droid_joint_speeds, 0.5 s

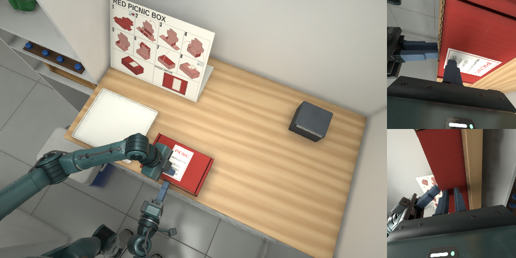R joints -3 17 -46 111 -48 -39 152, 444 -32 47, 94 25 -24, -24 -4 -97, 14. L joints 45 10 -46 87 52 -89 151, 492 -23 82, 8 -42 -90, 98 18 0, 0. Torso joints 488. Base. Camera 409 -180 967, 28 20 -94, 58 -82 0

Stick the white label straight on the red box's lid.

[0.00, 0.00, 0.00, 0.00, 0.00, 0.00, 0.00, 0.87, 0.00, 0.00, -0.01, 0.01, -0.01, -0.01, 0.01, 1.00, 0.000, 0.000, 0.000, 0.000]
